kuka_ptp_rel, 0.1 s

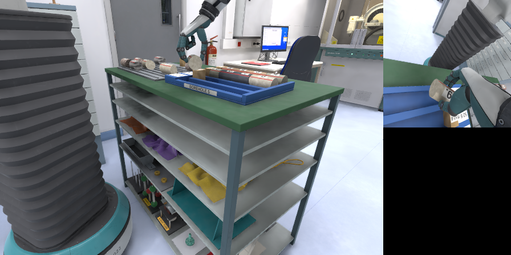R joints -5 75 83 100 -104 -128, 259 -560 986, 4 -7 -100, -54 84 -8, 40, tips 15 20 124, 24 74 125, 6 74 125, -10 42 56, -22 42 51. Torso joints 453. Base. Camera -441 -882 1060, 83 39 -41, 43 -90 1

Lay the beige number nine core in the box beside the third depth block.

PTP_REL {A1 0.14, A2 -0.11, A3 -0.03, A4 -0.12, A5 -0.12, A6 0.04}
GRIP(24.7)
SET_base({forward -10.1, left -8.1, turn_left 1.30})
